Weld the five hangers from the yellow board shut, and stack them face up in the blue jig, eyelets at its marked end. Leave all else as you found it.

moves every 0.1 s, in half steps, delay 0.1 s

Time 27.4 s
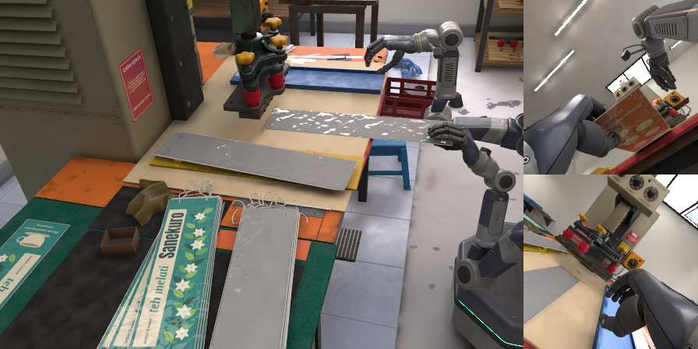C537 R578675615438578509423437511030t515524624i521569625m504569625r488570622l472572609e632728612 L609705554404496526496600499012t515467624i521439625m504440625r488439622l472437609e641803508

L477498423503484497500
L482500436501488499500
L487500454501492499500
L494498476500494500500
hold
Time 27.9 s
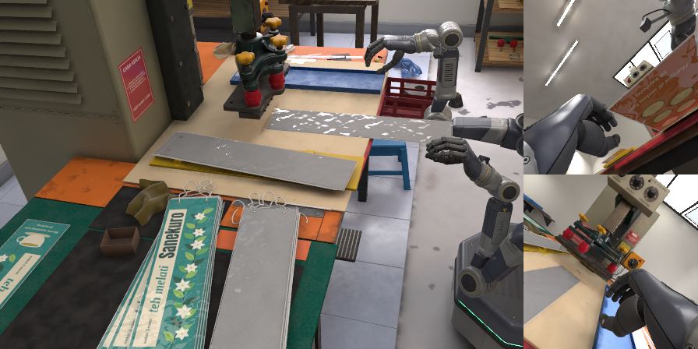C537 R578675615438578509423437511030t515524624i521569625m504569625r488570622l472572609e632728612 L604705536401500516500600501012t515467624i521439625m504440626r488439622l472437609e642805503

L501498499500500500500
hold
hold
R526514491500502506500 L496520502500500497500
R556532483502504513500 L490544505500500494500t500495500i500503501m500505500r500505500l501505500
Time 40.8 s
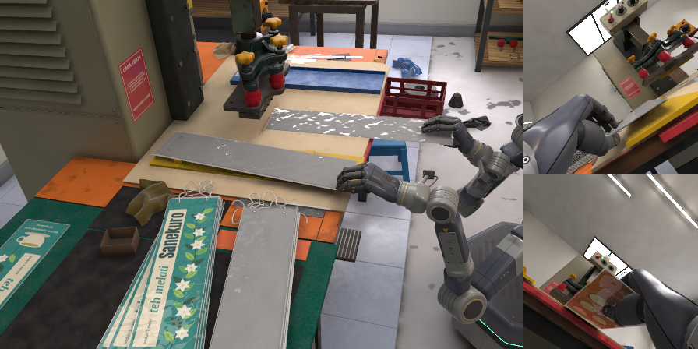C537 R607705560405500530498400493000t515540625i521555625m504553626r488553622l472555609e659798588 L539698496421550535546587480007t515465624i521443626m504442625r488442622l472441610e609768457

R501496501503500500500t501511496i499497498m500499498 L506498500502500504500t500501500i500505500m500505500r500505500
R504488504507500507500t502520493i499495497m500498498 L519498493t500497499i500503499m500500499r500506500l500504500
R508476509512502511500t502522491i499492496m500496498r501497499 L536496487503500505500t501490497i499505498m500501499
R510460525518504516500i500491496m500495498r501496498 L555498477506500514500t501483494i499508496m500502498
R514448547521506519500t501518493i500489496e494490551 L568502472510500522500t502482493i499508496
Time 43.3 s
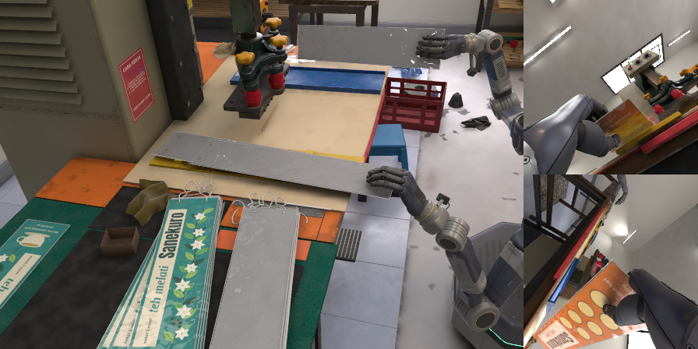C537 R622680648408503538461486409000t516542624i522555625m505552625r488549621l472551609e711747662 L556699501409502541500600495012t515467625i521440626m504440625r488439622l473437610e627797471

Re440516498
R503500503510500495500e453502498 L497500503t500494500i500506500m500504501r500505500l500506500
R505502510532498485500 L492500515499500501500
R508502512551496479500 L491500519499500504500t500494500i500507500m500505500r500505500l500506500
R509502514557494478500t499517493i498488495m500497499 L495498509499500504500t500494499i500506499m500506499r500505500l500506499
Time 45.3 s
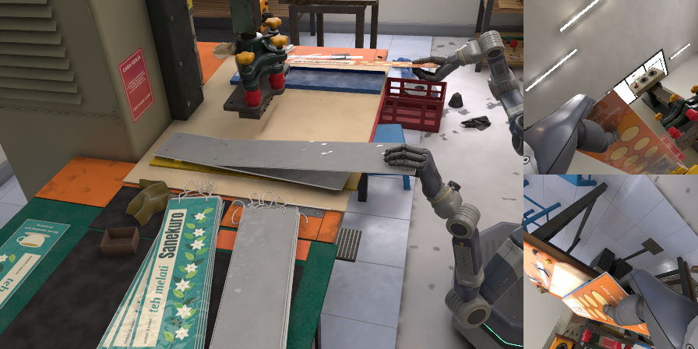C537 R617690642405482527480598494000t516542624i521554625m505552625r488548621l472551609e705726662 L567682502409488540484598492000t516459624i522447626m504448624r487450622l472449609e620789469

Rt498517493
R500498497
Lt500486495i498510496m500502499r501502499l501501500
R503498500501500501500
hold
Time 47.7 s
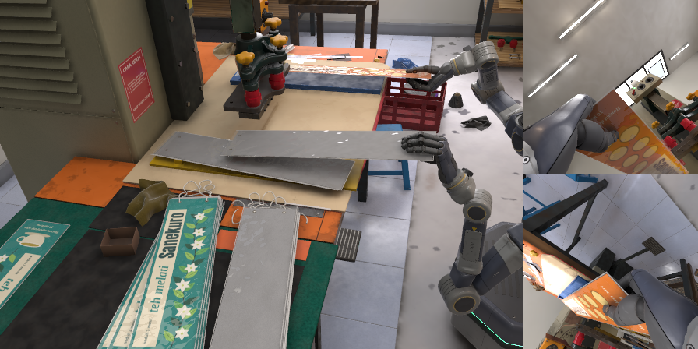C537 R610694634406482528481598499000t515542624i521554625m505552625r488548621l472551609e692729662 L581681514408487536482598491000t515459624i521447626m504448624r488450621l473450609e617789482

R503524503503502497500 L571506574500494503500
R503516505505504497500 L562514577502496504500
R500510508508506497500 L554522580502498504500
R499506507511506497500 L544534582502500504500
R500506503511506497500 L534540582502502507500
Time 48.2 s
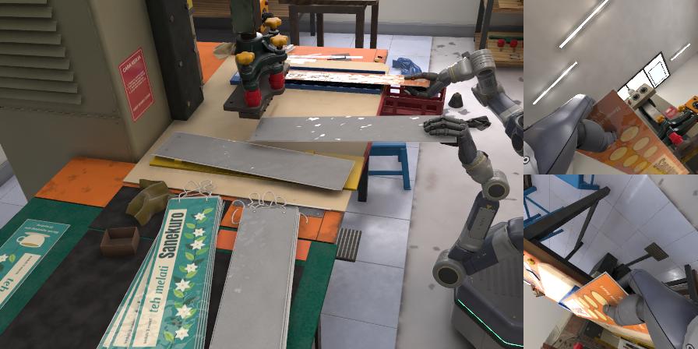C537 R610700636406484530484599503000t515542624i521554625m505552625r488548621l472551609e693731662 L600684535407484532481598491000t515459624i521447626m504448624r488450621l473450609e621791506

R501506501512504495500 L529546582502502507500
R501506499514502494500t499515494i499489495r500498499 L526550582502502507500e580546494
R501506499512502495500t499507498i500495498m500499499r500499500 L521546570500504506500e561534485
R500504497508500497500t500499500i500501500m500501500r500501500 L514536550500502506500e544522483
R500502497501500499500t500499500i500502500m500502500r500502500l500502500 L509532532500500506500
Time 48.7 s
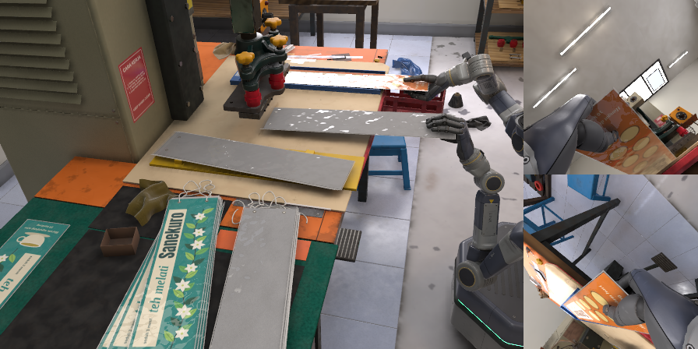C537 R610703637406485532489598515000t515541624i521554625m505552625r488548621l472551609e694728662 L608697558408480534476597493000t515459624i521447626m504448624r488450621l473450609e643804509

R501504499494500497500t500498499i500503500m500503500r500504500l500504500 L507532522502500504500t499487495r500501500l499501500
R501504499491498498500t500497499i500504500m500504500r500504500l500505500 L505528512
R503502497490498496500t500493499i500506500m500507500r500509500l500509500 L503522505500500503500
R517502493491496498500t500494500i500504500r500508500l500507500 L501514501500500503500
R538500488494494500500r500510500l500507500e533502502
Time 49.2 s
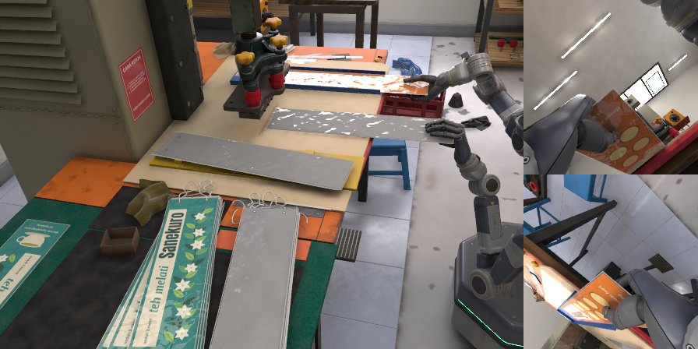C537 R610704637406489531492599511006t515537624i521559625m504557625r488554621l472556609e694729662 L610705564409477535473596494000t515459624i521447626m504448624r487450622l472450609e651808503

R567500482494490500500r500505500e565502505
R591498476494486500500r500502500e592502499
R596498473494486500500e579516498
R593498473493486499500e545528497 Li499509496m500503498l501501499
R567496482496488499500e520526499
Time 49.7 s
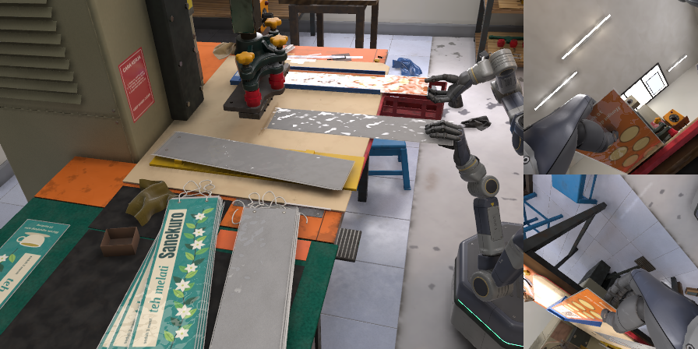C537 R629704631403490522491600504013t515533624i521561625m504561625r488562621l472563609e711731662 L610706564409477535473596494000t515459624i521447626m504448624r487450622l472450609e652809502

R535490491500492500500
R505482497500496500500
R487476502
R466482508500502500500
R446492513500506500500
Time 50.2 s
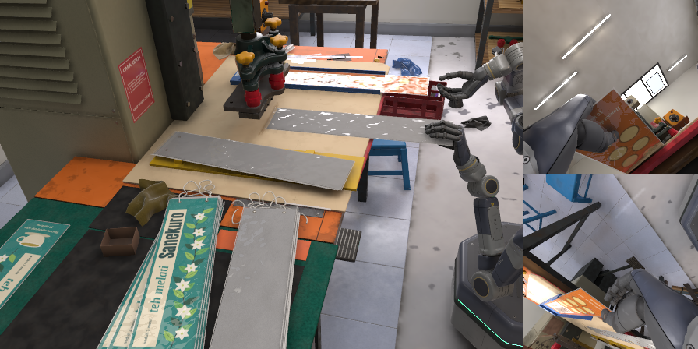C537 R637701629402491516491600501013t515533624i521561625m504561625r488562621l472563609e712732662 L610706564409477535473596494000t515459624i520447625m504448624r488450622l472451609e652809502

R433498515500508500500
R429500517500510500500e472478499
R426500517501512501500e464478498
R423498517501514501500i500501501e438488498 L501498499
R437498514500510500500e426504496
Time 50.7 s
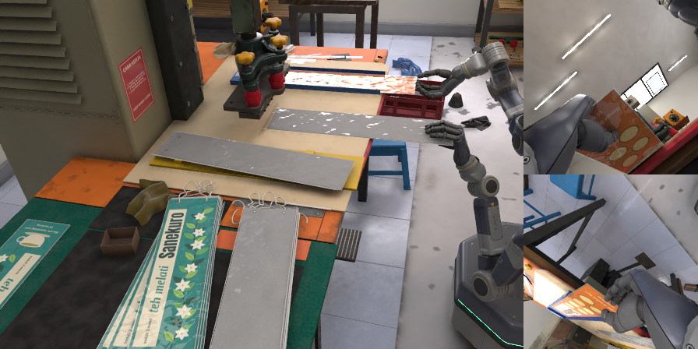C537 R621700634403492523492600502013t515533624i521560625m504561625r488562621l472563609e703727662 L610706564409477535473596494000t515459624i520447625m504448624r488450622l472451609e652809502

R458500508500506500500e436514494
R475500504500506500500e463508496
R485498502e481500497
R496498499
R507498495i500501500
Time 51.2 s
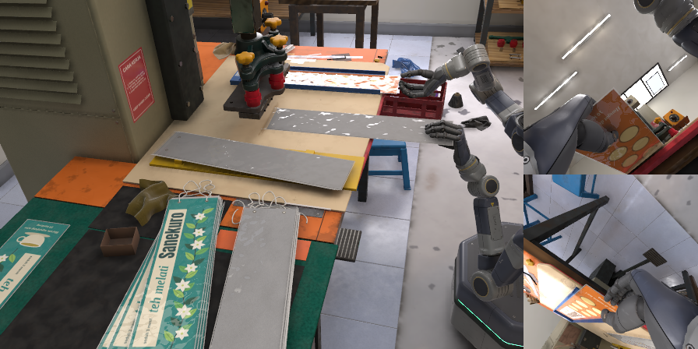C537 R607700637405492531492600503013t515533624i521561626m504561625r488562621l472563609e690728661 L610706564409477535473596494000t515459624i520447625m504448624r488450622l472451609e652809502

R522498490
R535498488
R528498490
R512498495
hold
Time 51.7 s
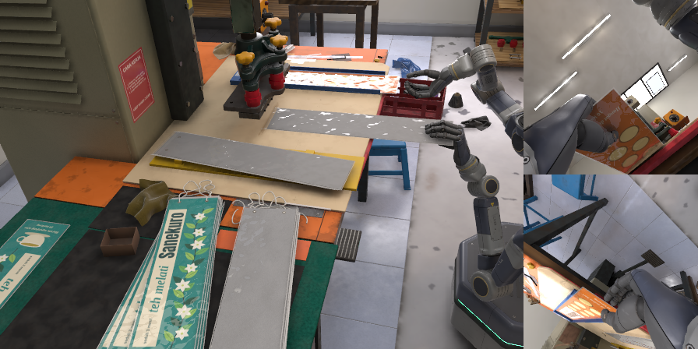C537 R613700636405492531492600503013t515533624i521561626m504561625r488562621l472563609e692728661 L610706564409477535473596494000t515459624i520447625m504448624r488450622l472451609e652809502

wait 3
R500498497
hold
R500496497
hold
R501498496
hold
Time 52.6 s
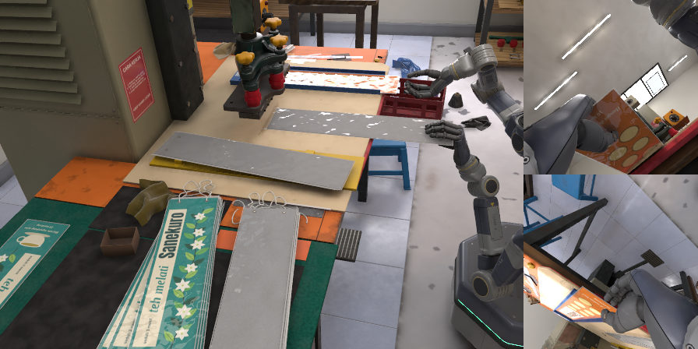C537 R613700635405492531492600503013t515533624i521561626m504561625r488562621l472563609e692728661 L610706564409477535473596494000t515459624i520447625m504448624r488450622l472451609e652809502

R503500497497500500500
R509506492487500502500e519502503 L500498497
R516514485475498507500e529512504
R520526478464498511500e520540507 L500498497501502501500t499488496i500509497m501502499l501502499
R518540476455496514500t500504501i500494500m500496501r500496500l501494500e509574505 L500498497500502500500t499492497i500506498l501501500
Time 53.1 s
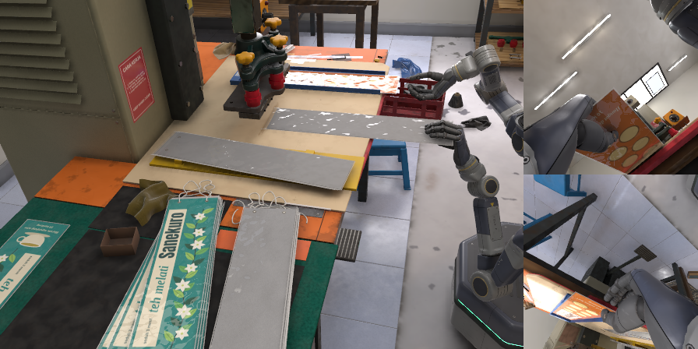C537 R615703633405493531489599489013t515533624i521561626m504561625r488562621l472563609e695729662 L610706564409477535473596494000t514459624i520447625m504448624r488450622l472451609e651809503

R513550479451494518500e508600500 L500500497t500498500i500502500m500501500r500501500l501500500
R506556481453494523500t500504500i500494500m500495500r500496500 Lt500501500i500499500m499499500r500499500l500498500
R502560483454496521500t500506500i500493500m500494500r500496500l500495500 L500500497501500499500t500502500i500498500m499497500r500497500l500499499
R501560484454496521500t500506500m500494500r500496500l500495500 Lt500503500i500495500m500496500r500496500
R498562482454496521500m500495500r500496500 Lt500504500i500493500m500495500r500493500l499495500
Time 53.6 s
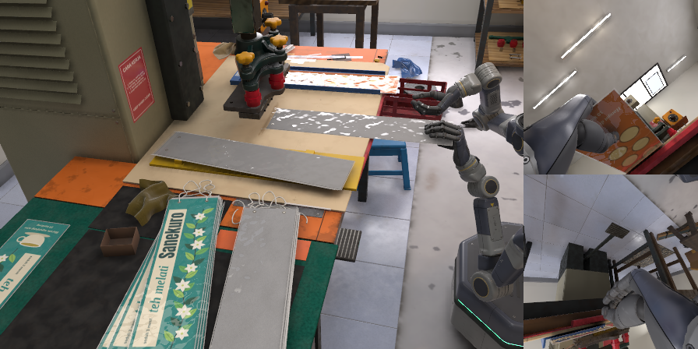C537 R617716629406489531474583450003t515537625i521555626m504556626r488558621l473557609e697757660 L609706564409477536474596494000t515461624i520445626m504447624r487449622l472449608e652809502

R493564481453498520500t500503499i500496499m500498499r500495500 L503498497500498497500t500505500i500495500m500496501r500492500l500487501
R487564478454502515500t500507497i500495498m500497498 L505496491501496487500m500496501r500493500l500489501
R483562474451506510500t501510496i499494497 L506494481504494477500l500493501
R477558472451508504500t500505499i499497499m500499500 L500492457508488473500i501500500l501498500
R473556470450510499500 L493494432511484472500
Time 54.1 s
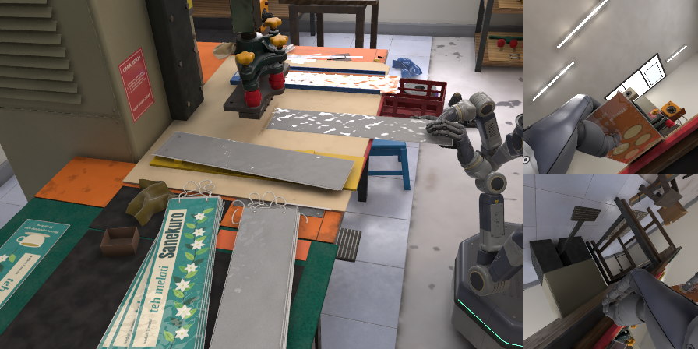C537 R614736623408490539461543418000t515542624i521551626m504550625r488551621l473553609e699791640 L610705561406488532486599495012t515467624i520439626m504440625r487439622l472438609e650807506

R468554469452512494500i500496499 L485498414509482481500
R466550469453514490500t501503499 L478504408506482490500
R463546470454514486500i500497499 L469516408503482494500
R460546470454516483500 L468536428498486496500t500495500i500506499m500504500r500505500l500504500
R459544471455516481500 L467574474498494493500
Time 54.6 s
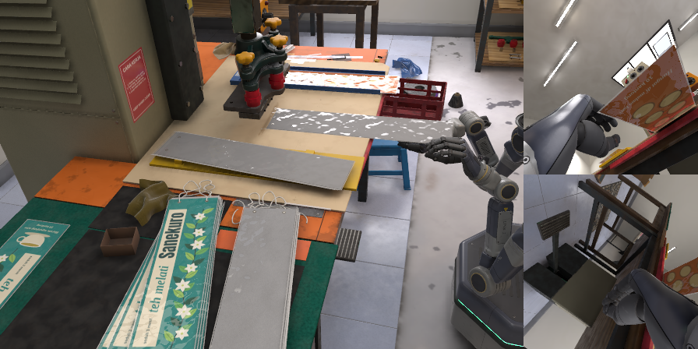C537 R605750616413515548453510412000t515542625i521551626m504550625r488551621l473553609e695803624 L604707539401500517500600500012t515467624i521439626m504440625r487439622l473437609e651808506

R459540471456516480500 L467602513496502486500t500495500i500506500m500504500r500505500l500504500
R456538471456516480500 L464608537490506478500t500495500i500504500m500505500r500505500l500505500
R456538471456514477500 L460604548487508472500t500496500i500504500r500505500
R455538473456514477500 L456602546484512467500t500496500i500504500m500505500l500505500
R455540473458516476500 L453602541484514461500t501496499i499503500m500501500
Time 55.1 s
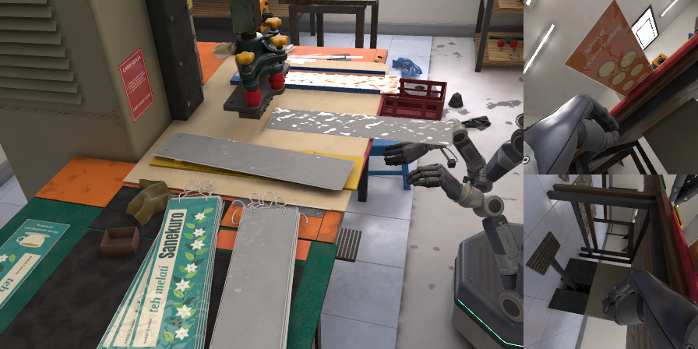C537 R592764607430555545438483423000t515542624i521552626m504550625r488551621l473553609e684801622 L593736544404520519519598491000t515459625i521447626m504447625r487447622l472445609e669812487

R455542473458516476500 L452602535481516459500t501490497i499506498m500502499r500501500
R453542474459516477500 L451602534479518457500t502484494i499510496m501503498
R453546474459516477500 L451604531478518456500t501488496i500508497m500503499
R453552474459516474500 L449604530478518456500t501497499i500504499m500501500
R452556473459518474500 L449604530479520454500
